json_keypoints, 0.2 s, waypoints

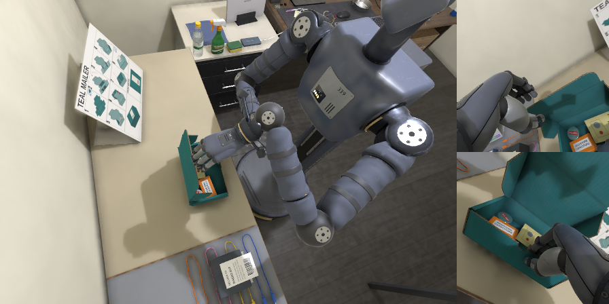R 456 -37 918, 11 0 -99, 99 -5 11, 0, tips 16 40 124, 22 53 126, 4 52 125, -13 51 121, -26 53 109. L 545 22 1137, 27 -1 -96, -96 4 -27, 36, tips 15 -21 125, 21 -72 125, 4 -72 125, -12 -72 121, -27 -75 109. Base. Camera 669 267 1747, -28 -35 -90, -90 42 12
{"right": {"points": [442.2, -36.6, 1036.8, 445.8, -36.6, 916.4, 465.7, -37.6, 918.7], "thumb": [16.2, 40.3, 124.0], "index": [22.4, 52.9, 126.1], "middle": [3.8, 52.0, 124.9], "ring": [-12.9, 50.8, 121.3], "little": [-26.2, 52.5, 108.8]}, "left": {"points": [512.1, 23.5, 1252.6, 518.0, 23.4, 1129.5, 571.5, 20.9, 1144.7], "thumb": [15.4, -21.4, 124.6], "index": [20.8, -72.0, 125.2], "middle": [4.0, -72.3, 125.3], "ring": [-12.4, -72.4, 121.5], "little": [-27.4, -74.8, 108.8]}, "base": [0.0, 0.0, 0.000]}

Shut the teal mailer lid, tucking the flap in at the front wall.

{"right": {"points": [420.2, -34.8, 1022.1, 436.0, -35.9, 902.7, 455.5, -36.9, 907.0], "thumb": [17.0, 66.2, 111.7], "index": [19.0, 33.3, 117.0], "middle": [4.9, 47.1, 121.9], "ring": [-12.2, 47.2, 119.5], "little": [-26.5, 51.7, 108.1]}, "left": {"points": [511.9, 24.5, 1252.0, 518.8, 23.5, 1129.0, 572.2, 21.0, 1144.7], "thumb": [15.3, -21.5, 124.6], "index": [20.8, -72.0, 126.0], "ring": [-12.4, -72.3, 121.5], "little": [-27.5, -74.6, 108.8]}, "base": [0.1, 0.0, 0.000]}
